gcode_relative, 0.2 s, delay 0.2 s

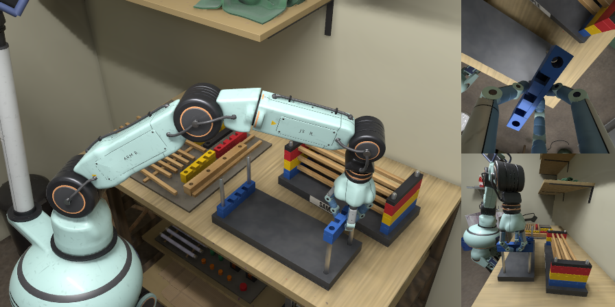R 351 -515 179, 2 7 -100, 4 -100 -7, 22, tips 0 -25 147, 13 10 144, -11 10 144. Base. Camera -426 -884 1033, 57 55 -61, 67 -74 -4

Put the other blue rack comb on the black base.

G91 G1 X-0.5 Y0.6 Z-27.7 A0.0 B0.0 C0.0 S7.2
